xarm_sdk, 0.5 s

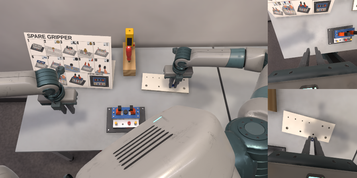R 494 -329 63, 0 0 -100, -29 -96 0, 15. L 455 194 209, 0 0 -100, -29 -96 0, 23. Base. Camera 72 36 1053, 42 -15 -90, -31 -95 1
right.set_servo_cartesian([493.8, -329.1, 62.6, -179.8, -0.2, -16.9])
right.set_gripper_position(97)
left.set_servo_cartesian([455.3, 193.6, 209.1, 180.0, -0.2, -16.8])
left.set_gripper_position(154)
base.move(0.0, 0.0, 0.0)

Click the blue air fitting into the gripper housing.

right.set_servo_cartesian([392.0, -257.6, 105.1, -179.9, 0.0, -16.8])
right.set_gripper_position(56)
left.set_servo_cartesian([454.9, 193.8, 209.3, 180.0, -0.3, -16.8])
base.move(-0.1, 0.0, 0.0)
